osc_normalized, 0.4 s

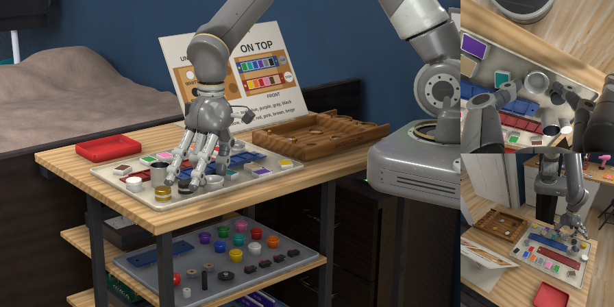R 523 173 44, -1 3 -100, -10 99 3, 59, tips 0 -42 176, 30 124 157, 0 40 178, -30 124 157. Camera -444 1458 639, 55 -77 -33, -82 -58 -1

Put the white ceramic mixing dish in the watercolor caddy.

[0.000, 0.003, -0.054, 0.000, 0.000, 0.000, 0.23, 0.000, 0.000, 0.000, 0.000, 0.000, 0.000, 0.000, 0.000, 0.000, 0.000, 0.000, 0.000]
